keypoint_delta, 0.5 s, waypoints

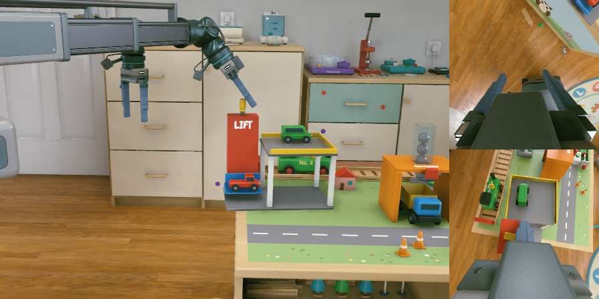R 80 230 1358, 58 81 3, 6 -1 -100, 0. L -258 274 1381, 0 100 0, 69 0 -73, 80. Camera 1012, 0 26 97, 100 -1 0

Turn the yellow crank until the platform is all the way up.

R442500514500500504500500495 L500500500499499500499499500
